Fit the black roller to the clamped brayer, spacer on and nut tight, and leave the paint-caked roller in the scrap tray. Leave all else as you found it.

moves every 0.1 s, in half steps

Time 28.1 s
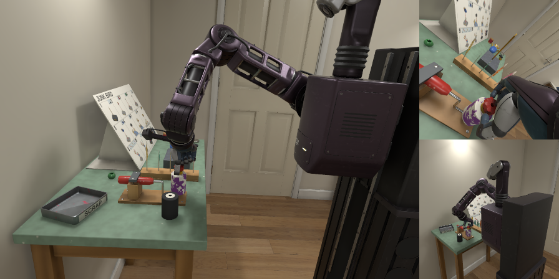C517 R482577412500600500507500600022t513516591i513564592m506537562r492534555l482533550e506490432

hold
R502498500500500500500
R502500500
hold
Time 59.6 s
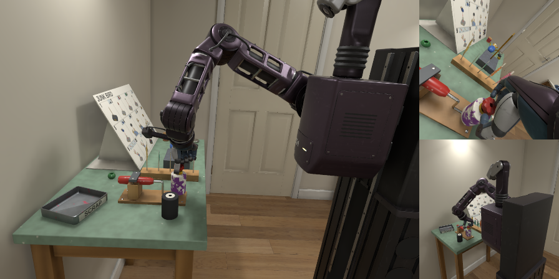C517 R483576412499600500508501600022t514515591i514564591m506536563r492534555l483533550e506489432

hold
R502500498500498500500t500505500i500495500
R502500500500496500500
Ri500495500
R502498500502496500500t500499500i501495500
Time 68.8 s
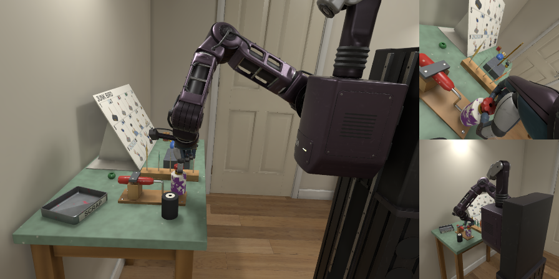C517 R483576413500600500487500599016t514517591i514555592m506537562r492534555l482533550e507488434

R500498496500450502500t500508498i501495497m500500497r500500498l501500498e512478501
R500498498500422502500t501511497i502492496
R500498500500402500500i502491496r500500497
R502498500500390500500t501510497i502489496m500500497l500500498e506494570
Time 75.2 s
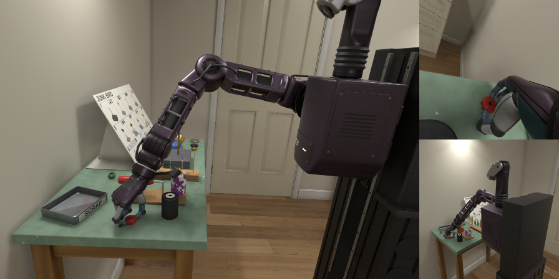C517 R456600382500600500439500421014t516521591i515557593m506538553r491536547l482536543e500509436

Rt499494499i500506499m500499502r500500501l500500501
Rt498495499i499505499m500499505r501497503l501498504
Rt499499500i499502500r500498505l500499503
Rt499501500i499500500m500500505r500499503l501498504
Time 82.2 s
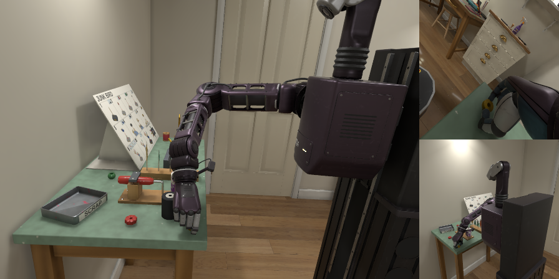C517 R495601379500600497522497403009t515523591i515553592m506538553r491536547l482535542e502530461

Rt500499500i500501500
Rt500496500i500503500
Rt499494500i499505500
Rt499491501i499509499m500499504r500500503l500499503
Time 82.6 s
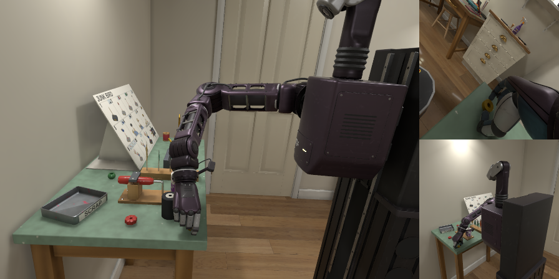C517 R495601379500600497522497403016t514519591i514558592m506538553r491536547l482535542e502530460

Rt499496500i499506500m500500505r500499503
Rm500500505r500498506l501498505
Rm499500505r500500503l500499502
Rt500501500r500500503l500500501
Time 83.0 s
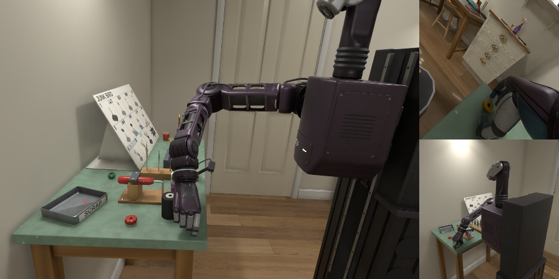C517 R495601379500600497522497403021t514516591i514562592m505537560r491534552l482533547e502530460

R502498500m500499503l500500501
R502490500r500500502
R502482498
R500470498l501500501
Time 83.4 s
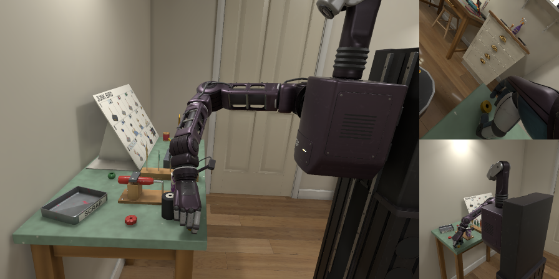C517 R495599379500600497523497403020t514516591i514562592m505536562r491535554l482533548e502529461

R500462498r500500501l501500501
R502460498l500500501
R504464498r500499501l500500501
R502476498l500500501e500482502
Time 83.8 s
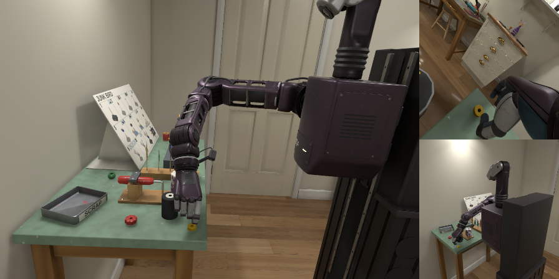C517 R495592379500600497523497403020t514516591i514562592m505536562r491534555l482533549e502525462

Re500490500
hold
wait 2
Ri500501501m500500501
Rt500496506i500506508m499501510
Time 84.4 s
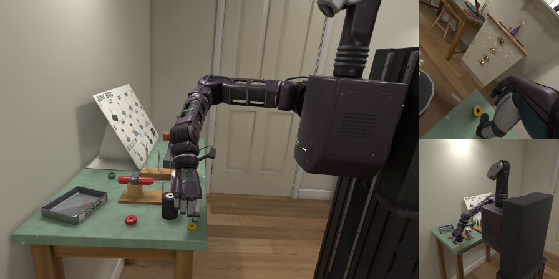C517 R495591379500600497522497403020t514516591i514563592m505536562r491534556l482533550e502523462

Rt501487513i502516513m499509528
Rt500478512i503522510m499534539
Rt500478506i506518504m501550531
Rt499486500i503507500m501538515
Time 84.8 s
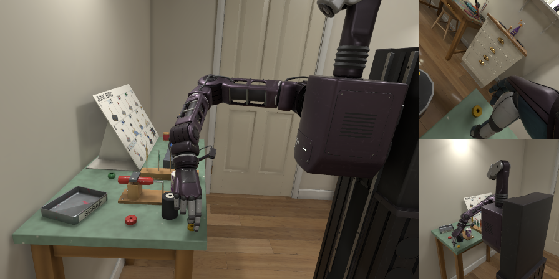C517 R495591379500600497522497403067t514496604i517586605m505566603r491534556l482533550e502523462

Rt499494499i503503500m501524502
hold
hold
hold
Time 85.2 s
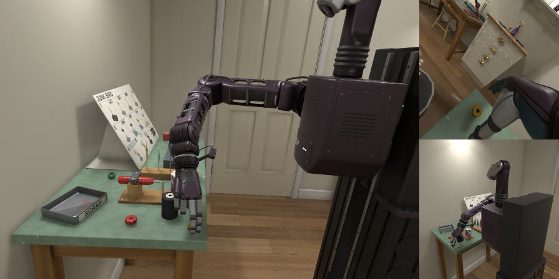C517 R495591379500600497522497403080t513490603i520589604m505589605r491534556l482533550e502523462

hold
R502484502500500504500t500511501i500486501m500488500
R503464508499502510500
R503440526498502520500t500509501m500488500e516432534
R501428546495504531500t500504500m500495500
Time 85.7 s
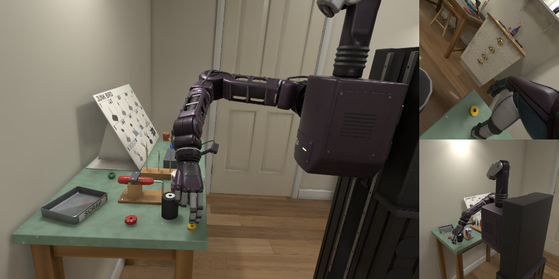C517 R495586381494600496522498402063t513500605i520575605m505577605r491534556l482533550e503518465

R499424566494504537500t500505500i500498500
R498432577494506539500t501524499i500489500m500490499r500500498l501500499
R495444585494506541500t500507500i500496500m500496499r500500499l501500500
R492458589496506541500t499496500i500503500m500501500r500500501
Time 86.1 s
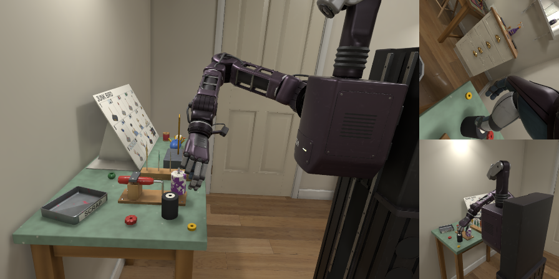C517 R493573395469595493519499402041t513515605i520568605m505569605r491534555l482533549e513505480

R486474590496506539500r500500501l500500501
R479494585496506535500
R473522561497504527500
R470546536498502520500m500501500
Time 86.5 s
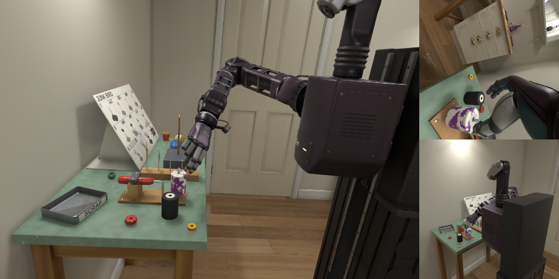C517 R489570411448585491516499401057t512504605i520574605m505574605r491534556l482533550e526509496

R471554511
R478548500
R483536496
R488528497
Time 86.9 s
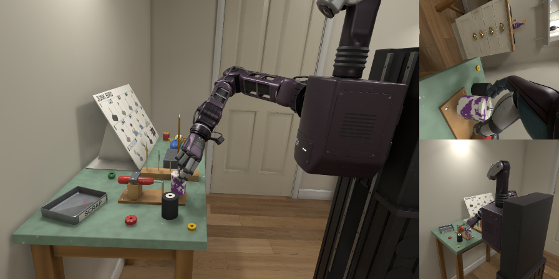C517 R484580412445583491515500401058t512504605i520575605m505575605r491534556l482533550e525516496

R494516497
hold
hold
hold
Rt501503500i500496500m500495500
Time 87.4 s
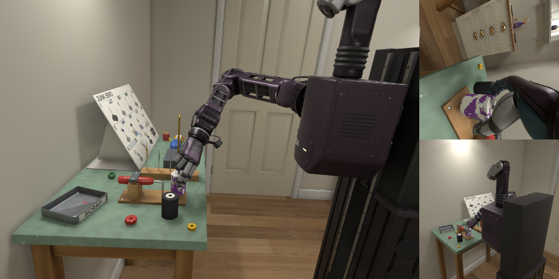C517 R483582412445583491515500401058t512504605i520575605m505575605r491534556l482533550e524518495

hold
Ri500496500m500495500
Rt500503500i500496500m500495500
Ri500495500m500495500
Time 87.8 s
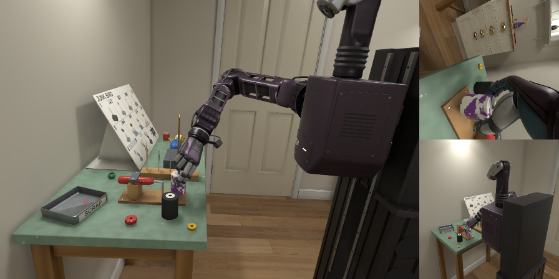C517 R483582412445583491515500401050t513507605i520570605m505569605r491534556l482533550e524518495

Rt500503500i500495500m500495500
Rt500503500i500495500m500495500
Rt500503500i500498500m500500499
Rt500504500i500501500m500501500
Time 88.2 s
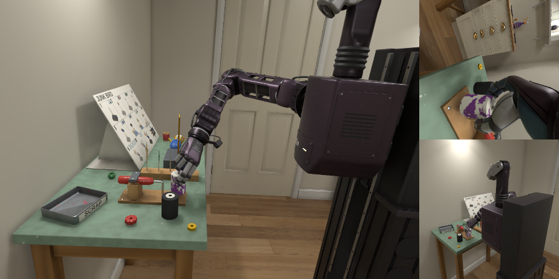C517 R483582412445583491515500401042t513511605i520566606m505566605r491534556l482533550e524518495

Rt500504500i500501500m500501500
Rt500504500
Rt500505500
Rt500504499i500497499m500497499
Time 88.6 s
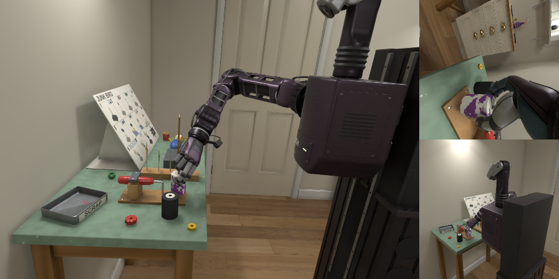C517 R483582412445583491515500401040t513514605i520567606m505567605r491534556l482533550e524518495

Rt501512498i500492499m500493498r500500498l500500498
Rt501519495i499489498m500489497
Rt502520495r500500497l501500498
R502494498t502521495i499488499m499489498l501501498
R502484498i499488498r500500498
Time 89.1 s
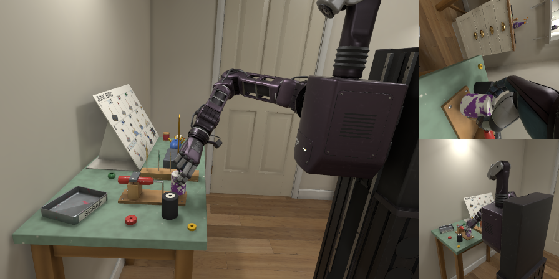C517 R483582412445583491515500401037t513515604i520566605m505565605r491534553l482533548e524518495

R502470498r500500498l500500498
R502454498t501521495r500500498l500500498e506458499
R502438498e510444499
R502426498r500500498l500500498e514434498
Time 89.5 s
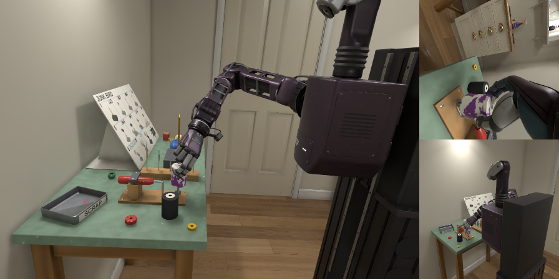C517 R483574412445583491515500401037t513515604i520565605m505564605r492534551l482534545e525511495

R502422498e518432496
R502422498
R493430495500504502500r500501498l500501499e516458500
R477444490500508500500e501480494
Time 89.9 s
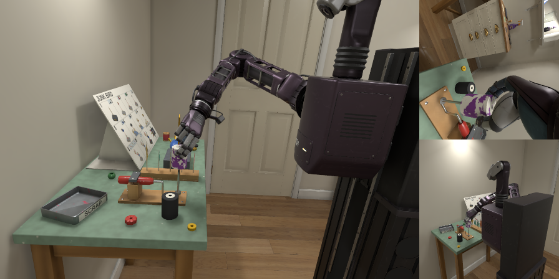C517 R483560412444583492515500401037t513515604i520565605m505564605r492534549l482534544e528500495

R450464483500516500500
R421486475500524500500
R400502467500532500500
R389514464500538500500
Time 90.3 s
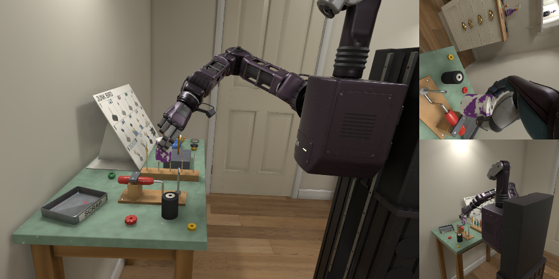C517 R470556408444583499501500400037t513515604i520565605m505564605r492534548l482535543e522499488

R388520466500542502500
R390524466500542502500
R392528466500542502500e441532418
R394532465500544502500e446532413
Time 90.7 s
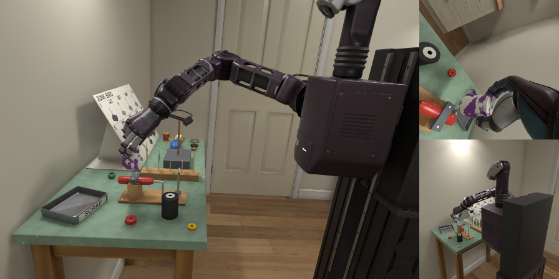C517 R449560403446583514475500403037t513515604i520565605m505564605r492534548l482535543e510504474

R396538467500544502500e450540407
R396544467500542502500e455548400
R400552469500540502500e460556394
R408560472500536502500e470562395
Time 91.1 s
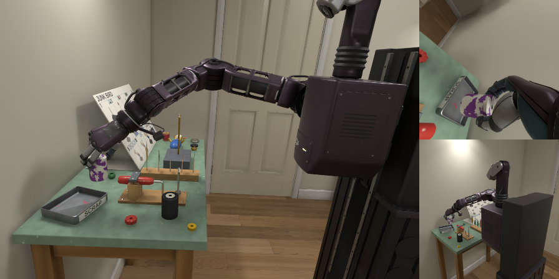C517 R429568397452583528449500414037t513515604i520565605m505564605r492534548l482535543e501512455

R429560478500530504500
R454554485500520504500
R479538492500512504500
hold
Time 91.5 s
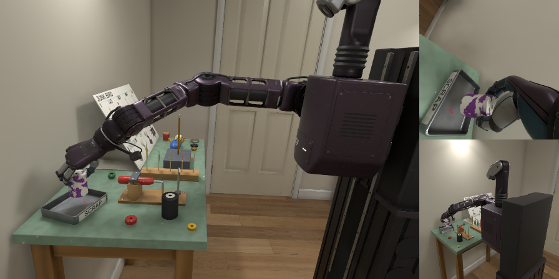C517 R419579394457583535437500422037t513515604i520565605m505564605r492534548l482535543e499522441

hold
hold
hold
R498512496
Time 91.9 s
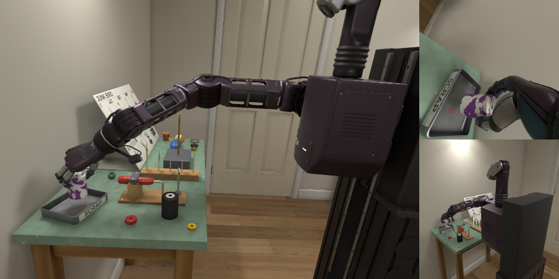C517 R419579394456583535436499423037t513515604i520565605m505564605r492534548l482535543e499522441

R493524493
R493532491t500521495m501490497r500501499
R495528492
R500524496
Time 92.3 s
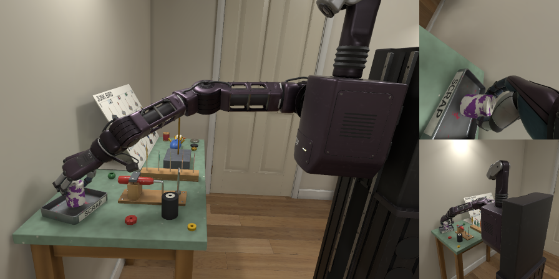C517 R417585393456583536436500423037t512515604i520565605m506564605r492535547l482535543e499526438

R500516498
R502510498
hold
hold
hold
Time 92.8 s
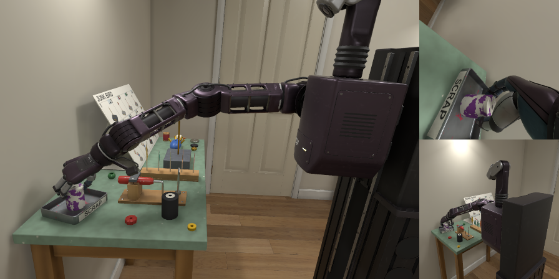C517 R417587393456583535437499423037t512515604i520565605m506564605r492535547l482535543e499528437

Rt501511498i499494499m500495498
Rt500499500i500499500m500499500
Rt500498500i500502500m500502500
Rt500497500i500504500m500504500
Rt500490500i500511500m500511500r500500501l500500501
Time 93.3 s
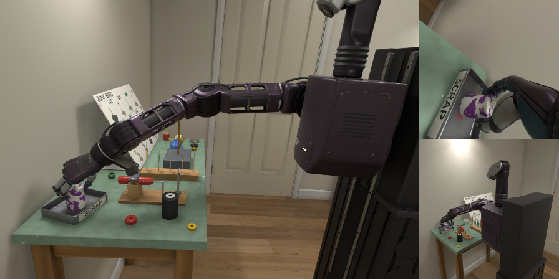C517 R417587393456583535437499423042t512512604i520567605m506567605r492535547l482535543e499528437

Ri500509500r500499505l500499503
Rt501493500i500505500m500505500r500499504
Rt501498500l501499504
Rt501500500r500500502l501499503
